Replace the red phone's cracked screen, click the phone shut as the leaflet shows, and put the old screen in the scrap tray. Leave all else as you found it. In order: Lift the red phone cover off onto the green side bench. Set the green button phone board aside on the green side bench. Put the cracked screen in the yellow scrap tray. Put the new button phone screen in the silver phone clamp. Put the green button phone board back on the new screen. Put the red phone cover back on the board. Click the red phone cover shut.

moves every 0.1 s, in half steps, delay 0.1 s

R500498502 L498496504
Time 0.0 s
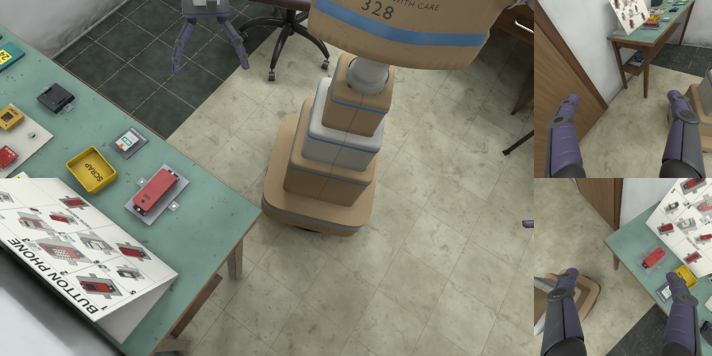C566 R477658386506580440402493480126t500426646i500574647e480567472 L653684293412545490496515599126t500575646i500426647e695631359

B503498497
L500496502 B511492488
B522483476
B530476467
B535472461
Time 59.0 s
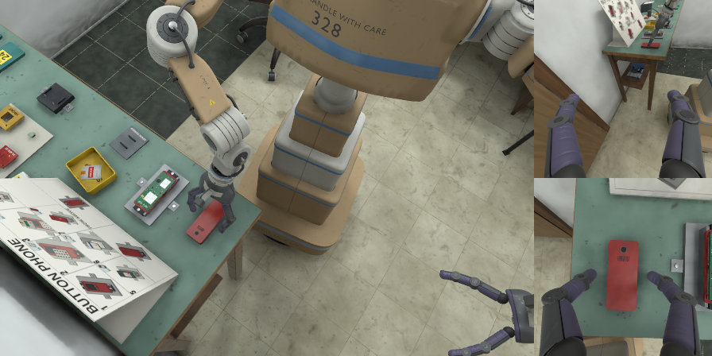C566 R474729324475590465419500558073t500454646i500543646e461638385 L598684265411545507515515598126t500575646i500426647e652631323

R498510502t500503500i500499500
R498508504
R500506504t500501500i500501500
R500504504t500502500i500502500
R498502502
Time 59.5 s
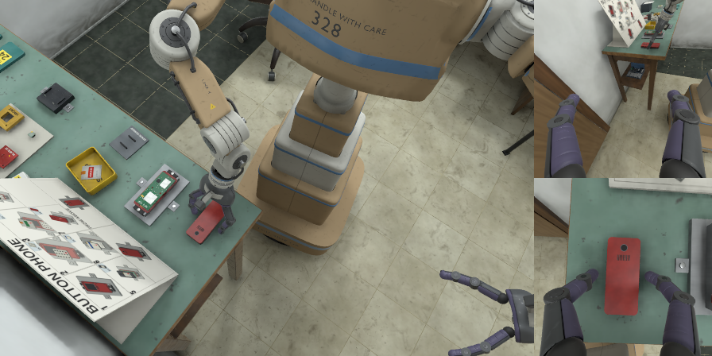C566 R474732324475590465419500558068t500455646i500540646e462640385 L598684265411545507515515598126t500575646i500426647e652631323

R498502502
hold
hold
hold
R498498504
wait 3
Rt500512500i500488500
hold
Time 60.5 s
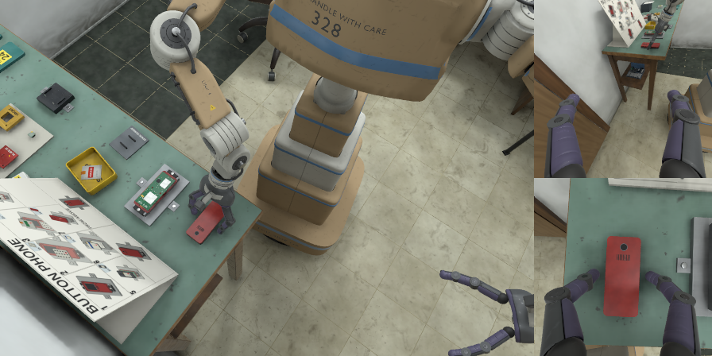C566 R474733324475590465419500558067t500457646i500542646e462641385 L598684265411545507515515598126t500575646i500426647e652631323

Rt500512500i500488500
Rt500512500i500488500
Rt500502499i500496499
Rt500508497i500486496
Rt500514495i500477492
Rt500517495i500476492
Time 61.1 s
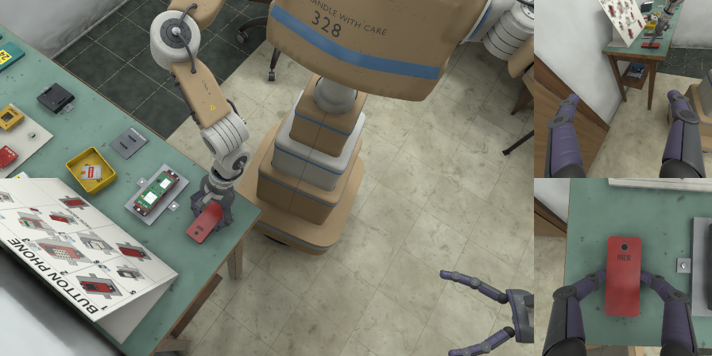C566 R474733324475590465419500558045t500468646i500531647e462640385 L598684265411545507515515598126t500575646i500426647e652631323

R500492502t500518495i500475492
R500486502i500476493
R500470504
R498450504
R485438510
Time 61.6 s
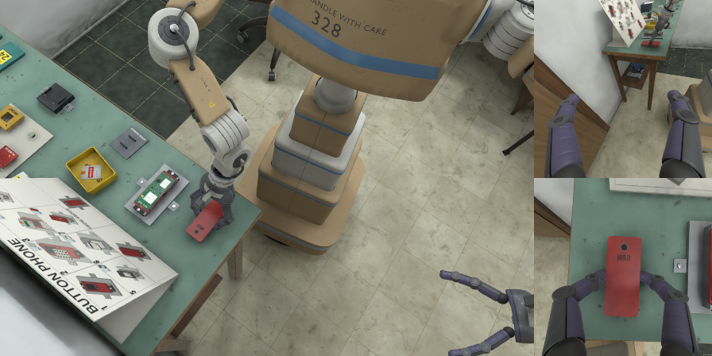C566 R474729324475590464419500558044t500469646i500530646e461639385 L598684265411545507515515598126t500575646i500426647e652631323

R462436523
R438448536
R419472546
R409492549
R405498552
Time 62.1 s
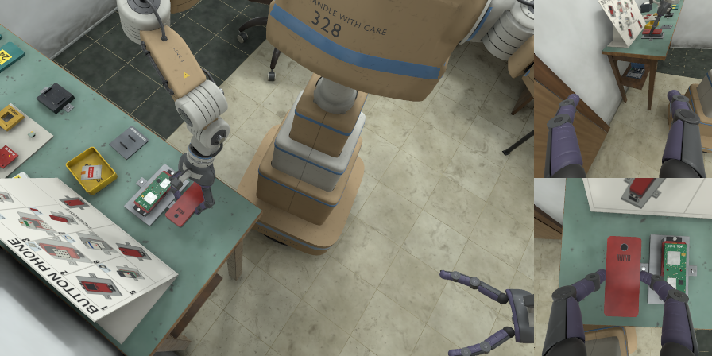C566 R461717332475590464419500558044t500469646i500530646e449630392 L598684265411545507515515598126t500575646i500426647e652631323

R411498549
R417498546e451488560
R436504536
R464514520
R487516510
